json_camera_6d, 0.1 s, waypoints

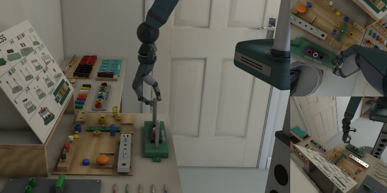R 33 13 1175, 56 81 16, -79 47 40, 16, tips 14 31 124, 24 60 125, 6 63 125. Base. Camera 558, 3 -93 -37
{"arm": {"position": [0.033, 0.013, 1.175], "rotation": [-0.248, 0.353, -0.902, -0.789, 0.467, 0.399], "gripper": 0.016, "thumb": [0.014, 0.031, 0.124], "index": [0.024, 0.060, 0.125], "middle": [0.006, 0.063, 0.125]}, "base": [0.000, 0.000, 0.000]}

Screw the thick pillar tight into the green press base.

{"arm": {"position": [0.034, 0.014, 1.177], "rotation": [-0.919, 0.123, -0.375, -0.332, 0.276, 0.902], "gripper": 0.001, "thumb": [0.017, 0.049, 0.118], "index": [0.023, 0.055, 0.123], "middle": [0.006, 0.054, 0.121]}, "base": [0.000, 0.000, 0.001]}
